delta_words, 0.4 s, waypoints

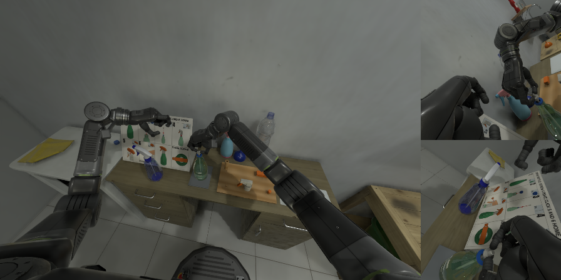R -52 492 421, -3 100 0, -95 -3 31, 6, tips 19 31 107, 18 60 108, 6 44 65, -10 42 59, -22 41 53. L -191 383 448, 50 85 18, -81 53 -24, 23, tips 16 -20 106, 17 -74 107, 6 -44 74, -10 -40 66, -21 -39 59. Base. Head 7 44. Camera 688, 0 70 71, 100 0 0

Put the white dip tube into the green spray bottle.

R down 2 close 3t500501499i501495497m500500500r500499501l500500500 L right 0t500500500i500501500m500500500r500500500l499500500 B500500500
